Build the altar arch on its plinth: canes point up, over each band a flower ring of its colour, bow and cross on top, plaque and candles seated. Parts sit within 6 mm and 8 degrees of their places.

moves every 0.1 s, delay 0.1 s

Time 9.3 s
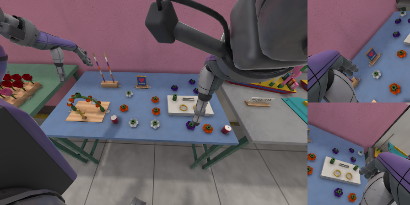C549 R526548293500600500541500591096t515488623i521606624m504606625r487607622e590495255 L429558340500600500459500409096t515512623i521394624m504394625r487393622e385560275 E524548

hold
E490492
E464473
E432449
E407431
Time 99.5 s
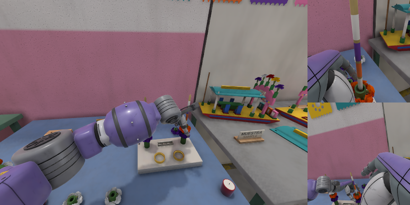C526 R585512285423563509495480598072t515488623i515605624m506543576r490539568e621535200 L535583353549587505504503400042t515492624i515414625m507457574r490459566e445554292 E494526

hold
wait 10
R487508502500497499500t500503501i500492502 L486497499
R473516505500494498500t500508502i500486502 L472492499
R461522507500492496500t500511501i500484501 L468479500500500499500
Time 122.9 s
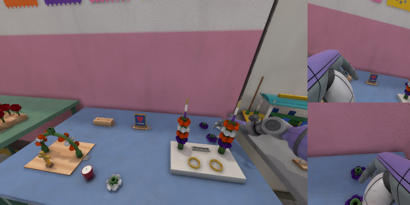C526 R581599364432571518524498597040t515509624i514584625m507544574r490541566e617554259 L402524267574562524514521403042t515492624i515414625m507456574r490459566e388536170 E494526

R499501500
hold
hold
R499507500
R497516500499501500500t500501500i501499500e498502503
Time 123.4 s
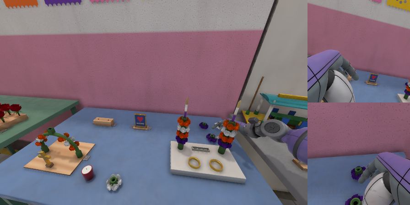C526 R580600364432571519524498597040t515509624i514584625m507544574r490541566e616555259 L402524267574562524514521403042t515492624i515414625m507456574r490459566e388536170 E494526

R495521500t500505500i501495500
R496520501500500500500i500495500
R498515500t500504500i500495500
R499505500t500504500i500495500
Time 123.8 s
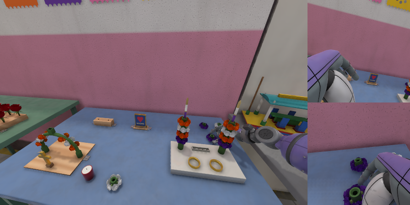C526 R579609364432571519525498597033t515514624i515579625m507544574r490541566e615558260 L402524267574563524514521403042t515492624i515414625m507456574r490459566e388536170 E494526

Ri500495500
Rt500504500i500495500
Rt500503500i500497500
Rt501507499i501494499m500500497r500500497
hold
Rt501508499i501492499m500500497r500500497
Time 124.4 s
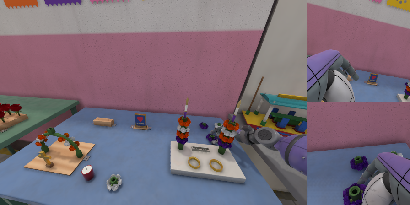C526 R579609364432571519525498597029t515516624i515576625m507544572r490541564e615558260 L402524267574562524514521403042t515492624i515414625m507456574r490459566e388536170 E494526

Rm500500497r500500497
R501489500m500500497
R502475501m500500497r500500497
R508463502
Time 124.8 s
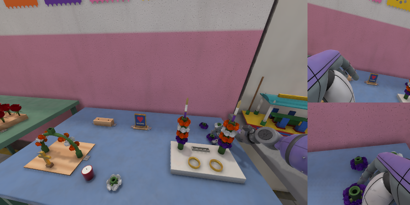C526 R579605365432571519525498597028t515517624i515575625m507544569r490541561e616556259 L402524267574563524514521403042t515492624i515414625m507456574r490459566e388536170 E494526

R515455504m500500497r500501497
R516450503
R512448501
R502449498500499500500t500508499i500493499m500501499r500501499
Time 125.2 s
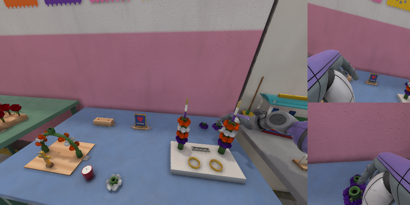C526 R584586366432571519525498597027t515517624i515574625m507544566r490542558e618549258 L402524267574562524514521403042t515492624i515414625m507456574r490459566e388536170 E494526

R492448495
R481452491
R472456488500499500500
R466461487
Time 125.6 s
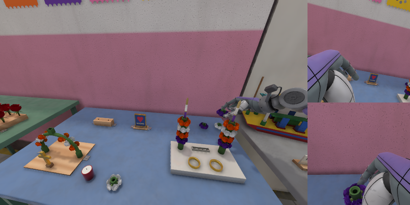C526 R579564363432571518524498597027t515518624i515574625m507545565r490542557e619544257 L402524267574563524514521403042t515492624i515414625m507456574r490459566e388536170 E494526

R463466486e500489502
R459469485
R457471484
R456475484499499501500
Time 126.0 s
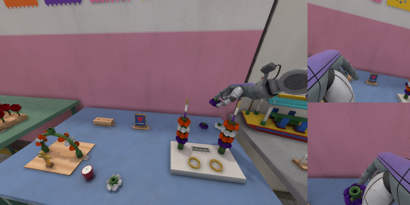C526 R563549356432571518524498597026t515518624i515574625m507545565r490542557e618540259 L402524267574563524514521403042t515492624i515414625m507456574r490459566e388536170 E494526

R456476484
R454477484500499500500
R454479484
R460483486e489492518
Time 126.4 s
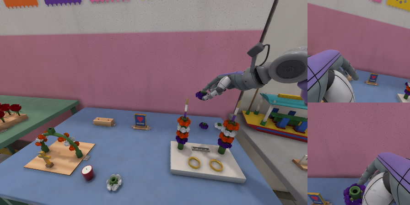C526 R543539349432571517523498597026t515519624i515574625m507545565r490542557e614538266 L402524267574563524514521403042t515492624i515414625m507456574r490459566e388536170 E494526

R469487489
R481492493
Ri501492499
hold
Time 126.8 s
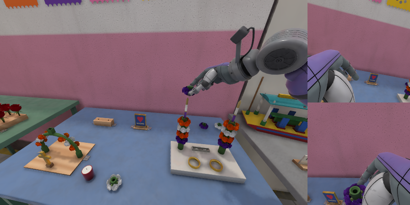C526 R531534345432571517523498597026t515519624i515574625m507545565r490542557e611536270 L402524267574563524514521403042t515492624i515414625m507456574r490459566e388536170 E494526

hold
R500508499
R499518498
R500526499
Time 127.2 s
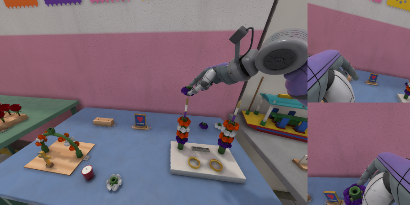C526 R531537345432571517522498597026t515519624i515573625m507545565r490542557e612537269 L402524267574562524514521403042t515492624i515414625m507456574r490459566e388536170 E494526

R500529500
R500535500
R500538500t501505500i501495500
R500533500t500502500i500498500
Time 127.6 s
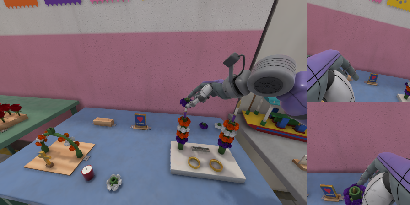C526 R531551345432571517522498597025t515519624i515573625m507545565r490542557e614542266 L402524267574562524514521403042t515492624i515414625m507456574r490459566e388536170 E494526

R500523500t500499500i500501500
R500513500t500499500
Rt500498500i500502500
R500500500t500498500i500502500
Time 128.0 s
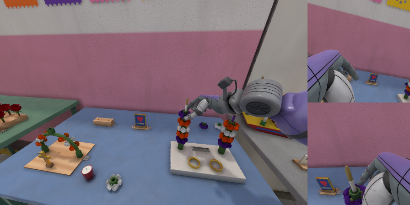C526 R531559345431571517522498597028t515517624i515575625m507545565r490542557e615544265 L402524267574562524514521403042t515492624i515414625m507456574r490459566e388536170 E494526

Rt500494500i500507500m500500501r500499501
Rt500491500i500510500m500499505r500499505
Rt500493500m500500506r500498506
Rm500500506r500499506
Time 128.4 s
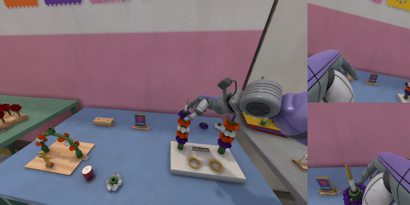C526 R531559345431571517522498597039t515510624i515583626m507544568r490541560e615544265 L402524267574562524514521403042t515492624i515414625m507456574r490459566e388536170 E494526

Rm500500505r500499504
R509498498r500500503
R522495495t500501500
R529495484501497500500t500505500i500497500
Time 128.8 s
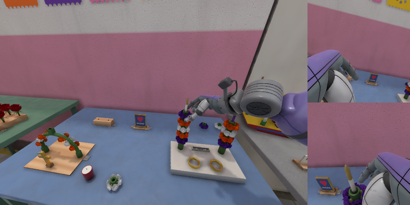C526 R534559344431571517522498597042t515508624i515586626m507544574r490540565e617543261 L402524267574562524514521403042t515492624i515414625m507456574r490459566e388536170 E494526

R527499471501493499500t501509500i501493500m500500498r500500498
R515505460501488497500t500502500i500498500m499500500r499500500
R496512455501484496500t500497500i500502500r500500501
R482518456501482495500
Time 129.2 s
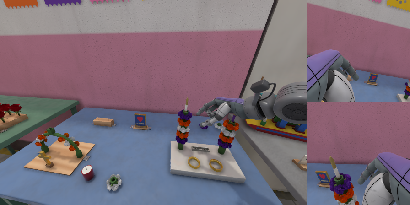C526 R542559330432573509509496599035t515513624i515581626m506544573r490540565e623539245 L402524267574562524514521403042t515492624i515414625m507456574r490459566e388536170 E494526

R474520461501482495500
R467522467501482495500
R461523473501482496500
R456524480501482496500e490513533
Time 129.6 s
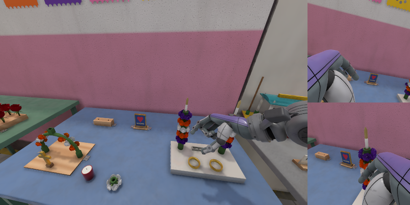C526 R530569313437578493482494598040t515509624i515584626m506544574r490540566e623541247 L402524267574562524514521403042t515492624i515414625m507456574r490459566e388536170 E494526

R453524486501483496500
R451523491501484496500
R450524494501485496500
R449523498501486496500
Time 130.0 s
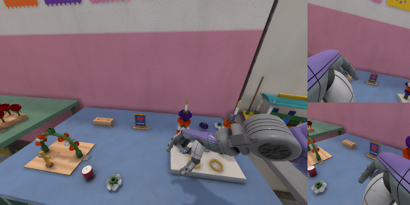C526 R510579307446581479458495590040t515509624i515584626m506544574r490540566e613549266 L402524267574563524514521403042t515492624i515414625m507456574r490459566e388536170 E494526

R450522501501488497500
R450522504502488497500e458517541
R450521506502489497500e455514537
R450520507501489498500e453513532
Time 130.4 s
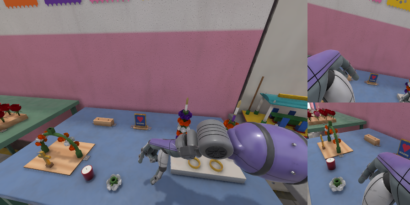C526 R488589308455585471440496580040t515509624i515584626m506544574r490540566e595557285 L402524267574563524514521403042t515492624i515414625m507456574r490459566e388536170 E494526

R450520508501490498500
R456518509501491498500
R466514507501493498500
R479508505
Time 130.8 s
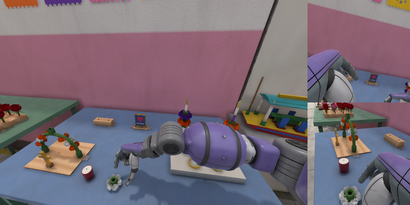C526 R468598311463586465429498570040t515509624i515584626m506544574r490540566e575562295 L402524267574563524514521403042t515492624i515414625m507456574r490459566e388536170 E494526

R492503502501499500500
hold
hold
hold
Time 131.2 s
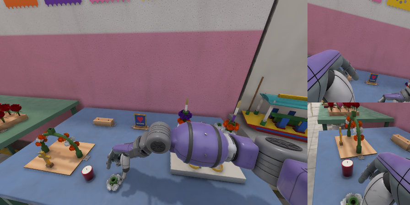C526 R464599312464587465427497569040t515509624i515584626m506544574r490540566e573562296 L402524267574563524514521403042t515492624i515414625m507456574r490459566e388536170 E494526

hold
R500510500
R499519499499501500500t500504500i500498500
R498522498t500506500i500496500
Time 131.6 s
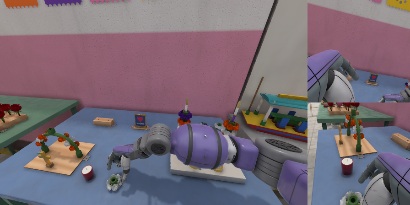C526 R464603311464587465428498569040t515510624i515584626m506544574r490540566e573564295 L402524267574562524514521403042t515492624i515414625m507456574r490459566e388536170 E494526

R498519498i500496500
R499512499t500504500i500495500
Rt500503500i500495500
R500500500t500503500i500495500
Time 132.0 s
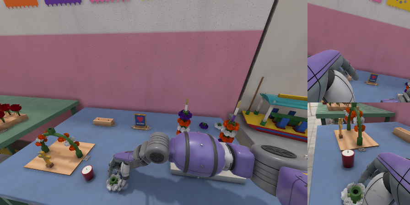C526 R464609311464586465428498569031t515516624i515578626m506544574r490540566e572567294 L402524267574563524514521403042t515492624i515414625m507456574r490459566e388536170 E494526

Rt501503500i500495500
Rt501501500i500498500
Rt500505500i500494499m501500499r500500498
Rt500507499i500493499m501500497r500500497
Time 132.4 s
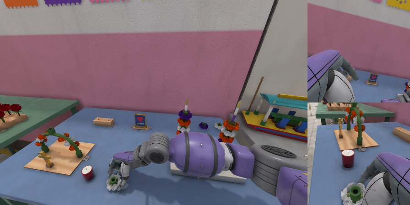C526 R464609311464586465428498569029t515516624i515576626m506544573r490540566e572567294 L402524267574562524514521403042t515492624i515414625m507456574r490459566e388536170 E494526

Rt500508499i501492499
R501498500t500508499m500500497r500500497
R503486501500501500500m500500497r500500497
R507472504500503500500m500500497
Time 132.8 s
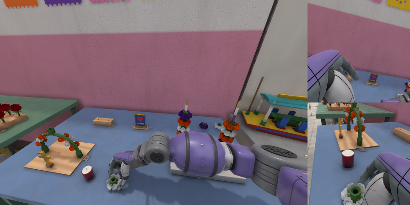C526 R464606311464586465428498570027t515518624i516575625m507544570r490540562e573566294 L402524267574562524514521403042t515492624i515414625m507456574r490459566e388536170 E494526

R517462508500507500500i500493499m500500497r500500497
R526458513500510500500
R531456515500511500500m500500497r500501497e526473496
R532457515500511500500
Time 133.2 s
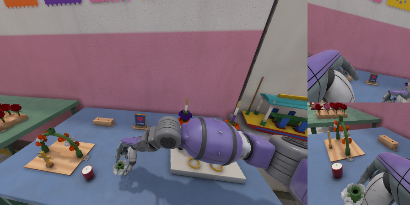C526 R474588316459587471438497579026t515518624i515574625m507544566r490541559e582556293 L402524267574562524514521403042t515492624i515414625m507456574r490459566e388536170 E494526

R531459515499511500500
R532457516499512500500t501508499i501493499r500501499
R532459515500511499500
R533459516500512499500
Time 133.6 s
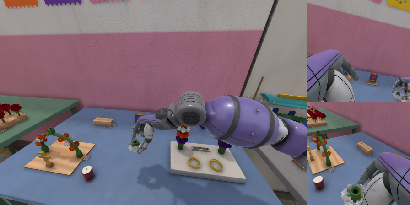C526 R488570323455586478453498588025t515519624i515574625m507544565r490542557e592547289 L402524267574562524514521403042t515492624i515414625m507456574r490459566e388536170 E494526

R533459517500512500500
R533461516500511500500
R535461517500512500500
R535462517500513500500e514480488
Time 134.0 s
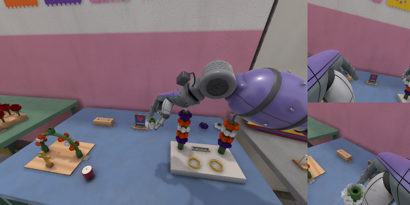C526 R503552331451586487470498595024t515520624i515573625m507544565r490542557e599539285 L402524267574562524514521403042t515492624i515414625m507456574r490459566e388536170 E494526

R535465518500512500500
R538465519500513499500
R540470520500513499500
R541475520500513500500
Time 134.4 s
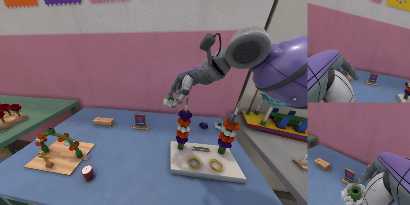C526 R519538339450587496489498599024t515520624i515573625m507544565r490542557e603532280 L402524267574562524514521403042t515492624i515414625m507456574r490459566e388536170 E494526

R535485517500511500500
R528495514500508500500
R515500508500504500500
hold
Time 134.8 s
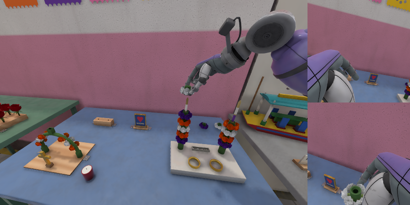C526 R531534345449586502501498600024t515520624i515573625m507544565r490542557e606531277 L402524267574562524514521403042t515492624i515414625m507456574r490459566e388536170 E494526

hold
hold
hold
R500510500
R500520499501500499500
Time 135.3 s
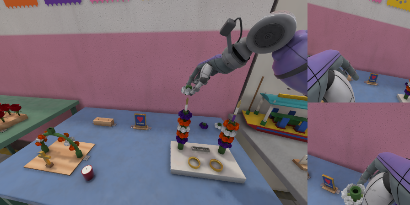C526 R531535345450586502501498600024t515520624i515573625m507544565r490542557e606532277 L402524267574562524514521403042t515492624i515414625m507456574r490459566e388536170 E494526

R500527500t499506499
R500531500t499504499i500495499
R501529500t500501500i500498500
R500523500t501500500i500501500e506506493
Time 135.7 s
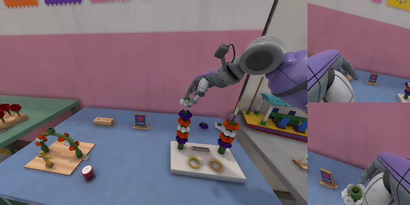C526 R531548345450587503502497600024t514519624i515573625m507544565r490542557e609537274 L402524267574562524514521403042t515492624i515414625m507456574r490459566e388536170 E494526

R500513500t501499500i500502500
R500504500t500498500i500502500
Rt500497500i500502500
Rt500495500i500505500m500500501r500499501
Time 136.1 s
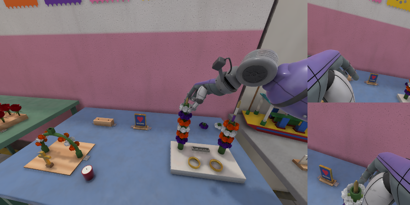C526 R531551345450587503501497600028t515517624i515576625m507544565r490542557e609537273 L402524267574562524514521403042t515492624i515414625m507456574r490459566e388536170 E494526

Rt500491500i500510500m500499505r500499505
Rm500500506r500498506
Rm500500506r500499506
Rm500500505r500499504
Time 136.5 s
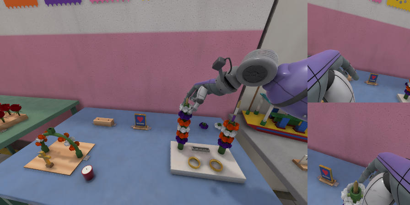C526 R532551345450587503502497600041t515509624i515585625m507544571r490540563e609537273 L402524267574562524514521403042t515492624i515414625m507456574r490459566e388536170 E494526

Rr500500503
R510498500
R524495500t500501500i500499500
R533497509500501500500
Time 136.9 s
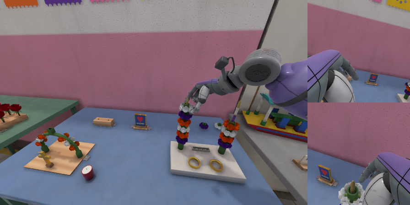C526 R536550345450587503502497600041t515508624i515585625m507543574r490540566e611537270 L402524267574562524514521403042t515492624i515414625m507456574r490459566e388536170 E494526

R534502521500503500500
R526509534500505500500
R516515544500506500500
R509520548500506500500
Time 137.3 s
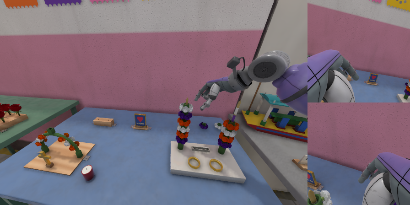C526 R548553359450587506508498600040t515509624i515585625m507543574r490540566e610539273 L402524267574563524514521403042t515492624i515414625m507456574r490459566e388536170 E494526

R508521549500506500500e479504525
R507517542500506500500e480502522
R505513534501505500500e483502517
R503508520501503500500
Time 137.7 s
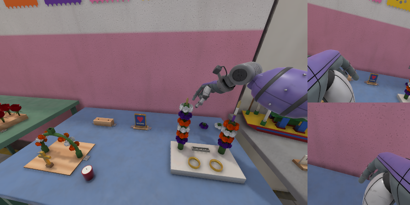C526 R551561377451586509515498599040t515509624i515585625m507543574r490540566e602540282 L402524267574563524514521403042t515492624i515414625m507456574r490459566e388536170 E494526

hold
hold
hold
B500497500
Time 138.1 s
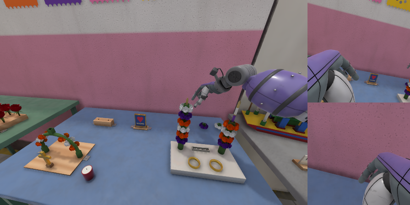C526 R551562379451586510516498599040t515509624i515585625m507543574r490540566e601541283 L402524267574563524514521403042t515492624i515414625m507456574r490459566e388536170 E494526

B498491500
B496483499
B495476499
B495472499
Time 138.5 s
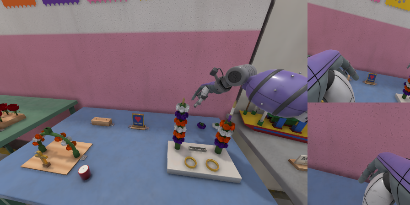C526 R551562379451587510516498599040t515509624i515585625m507543574r490540566e601541283 L402524267574562524514521403042t515492624i515414625m507456574r490459566e388536170 E494526

B494469499
B494469499
B494471499
B495475499
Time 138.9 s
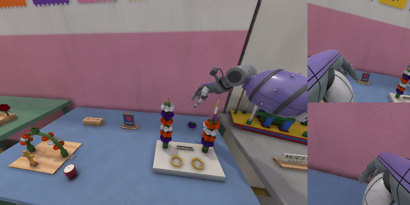C526 R551562379451586510516498599040t515509624i515585625m507543574r490540566e600541283 L402524267574563524514521403042t515492624i515414625m507456574r490459566e388536170 E494526

B496481499
B498489499
hold
hold
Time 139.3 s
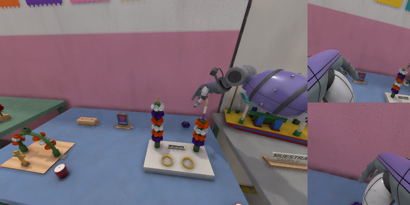C526 R551562379451586510516498599040t515509624i515585625m507543574r490540566e600541283 L402524267574563524514521403042t515492624i515414625m507456574r490459566e388536170 E494526

hold
hold
hold
hold
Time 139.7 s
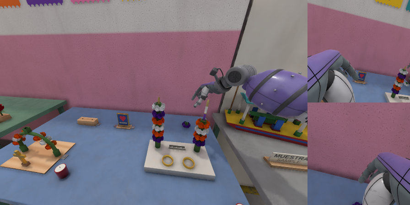C526 R551562379451586510516498599040t515509624i515585625m507543574r490540566e600541283 L402524267574563524514521403042t515492624i515414625m507456574r490459566e388536170 E494526

hold
R500511504
R501523509500501500500
R502533513500502500500
R502538515500502500500
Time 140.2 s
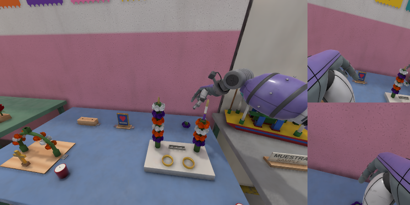C526 R551568382451586510517498598040t515509624i515585625m507543574r490540566e599544284 L402524267574563524514521403042t515492624i515414625m507456574r490459566e388536170 E494526

R502543516500502500500
R502542516500503500500
R502542516
R502540515501502499500
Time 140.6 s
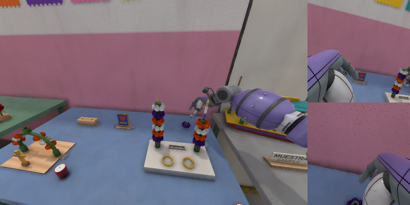C526 R552586388451586511520499598040t515509624i515585625m507543574r490540566e593551288 L402524267574563524514521403042t515492624i515414625m507456574r490459566e388536170 E494526

R502533513501502499500
R501524509500502500500
R500512505
hold
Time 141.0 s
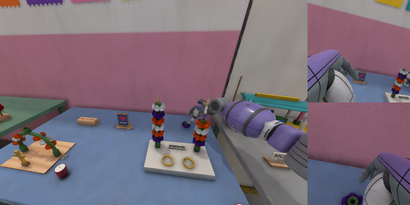C526 R553599393451586513523498597040t515509624i515585625m507543574r490540566e588556290 L402524267574563524514521403042t515492624i515414625m507456574r490459566e388536170 E494526

R501500500
hold
R500502500
R499509500
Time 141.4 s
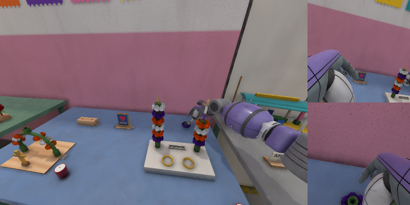C526 R553600394452587513523498597040t515509624i515585625m507543574r490540566e588556290 L402524267574562524514521403042t515492624i515414625m507456574r490459566e388536170 E494526

R497518500t500503500i500497500
R496521501501500499500t500505500i500495500
R496519501i500495500
R499512500t500504500i500495500
